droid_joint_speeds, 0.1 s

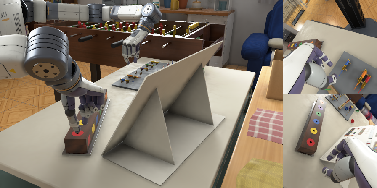R joints 78 80 -75 89 122 -78 -70, 479 -421 134, 0 0 -100, 25 97 0, 10, tips 15 29 124, 15 64 125, 6 43 74, -10 40 66, -22 39 60. L joints 82 35 -79 70 -62 102 77, 547 187 111, 2 -2 -100, 77 63 0, 11, tips 15 -29 124, 15 -65 126, 6 -43 74, -9 -40 66, -21 -39 59. Torso joints 585. Base. Camera 651 -969 448, -5 92 -40, 100 5 0

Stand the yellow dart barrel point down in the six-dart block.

[-0.02, 0.01, -0.01, 0.00, 0.00, 0.03, -0.02, 0.90, 0.000, 0.000, 0.000, 0.000, 0.000, 0.000, 0.000, 0.000, 0.000, 0.000, 0.000, 0.000, 0.000, 0.000, 0.000, 0.17, -0.19, -0.34, -0.34, -0.13, 0.38, -0.75, 0.88, 0.000, 0.000, 0.000, 0.000, 0.000, 0.000, 0.000, 0.000, 0.000, 0.000, 0.000, 0.000, 0.000, 0.000, 0.000, 0.012, 0.000, 0.000, 0.00]
